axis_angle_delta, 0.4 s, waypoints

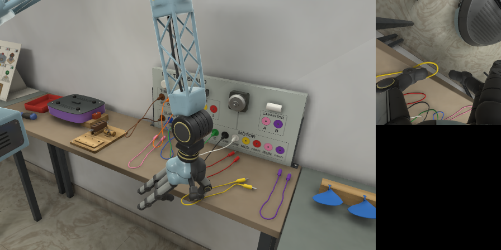R 434 -362 12, 8 13 -99, -50 86 7, 45, tips 0 -35 159, 30 124 158, 0 33 160, -30 122 159. Camera -171 -590 601, 84 29 -45, 34 -94 2

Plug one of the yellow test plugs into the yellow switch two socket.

position: 0.2 -0.3 3.7; rotation: 0.47 -0.57 -0.68 2.6; gripper: 4.6; thumb: 0.0 0.0 0.0; index: 0.0 0.1 -0.1; middle: 0.0 -0.1 0.0; ring: 0.0 0.3 -0.3
